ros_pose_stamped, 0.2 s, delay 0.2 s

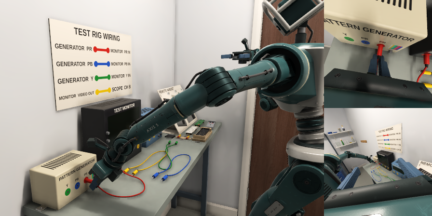R 380 -169 466, 28 96 -7, 96 -28 0, 110. L 460 670 32, 58 15 -80, 26 -97 0, 7. Base. Camera -155 1065 427, 63 -75 -19, -77 -64 1
right_pose: {position: {x: 0.3799, y: -0.1694, z: 0.4660}, orientation: {x: -0.584, y: -0.440, z: -0.546, w: 0.410}}
right_gripper: {position: 0.1100}
left_pose: {position: {x: 0.4595, y: 0.6704, z: 0.0322}, orientation: {x: -0.940, y: -0.123, z: -0.315, w: 0.040}}
left_gripper: {position: 0.0070}
base: {forward: 0.0000, left: 0.0000, turn_left: 0.000}

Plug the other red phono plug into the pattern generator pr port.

right_pose: {position: {x: 0.3802, y: -0.1691, z: 0.4658}, orientation: {x: -0.584, y: -0.440, z: -0.545, w: 0.410}}
left_pose: {position: {x: 0.4594, y: 0.6705, z: 0.0311}, orientation: {x: -0.940, y: -0.123, z: -0.315, w: 0.040}}
left_gripper: {position: 0.0300}
base: {forward: 0.0001, left: 0.0000, turn_left: 0.000}
